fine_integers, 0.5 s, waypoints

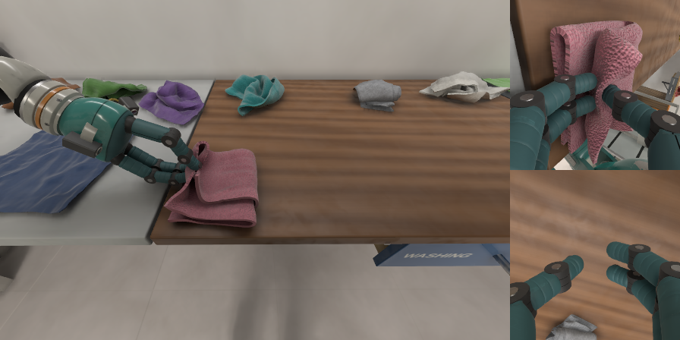R 420 -380 942, 0 0 -100, -34 94 0, 20, tips 0 -19 145, 12 19 147, -12 18 146. L 393 108 835, 0 -80 -60, -1 -60 80, 3, tips 0 14 147, 12 -7 146, -12 -6 146. Base. Head 0 45. Camera 189 0 1034, 71 0 -71, 0 -100 0
41990,-38001,94195,5491,-30922,-10,2009,0,-1899,14520,1151,1851,14714,-1151,1788,14613,39302,10825,83502,22175,-190,26,275,0,1361,14663,1151,-656,14608,-1151,-593,14605,0,0,0,9,7854

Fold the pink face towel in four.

41990,-37996,94194,5723,-30876,-21,1953,0,-1961,14518,1152,1920,14673,-1152,1783,14606,39319,10962,83770,22318,-84,67,1431,0,1825,14502,1152,-1732,14609,-1152,-1732,14607,-2,43,0,13,7852
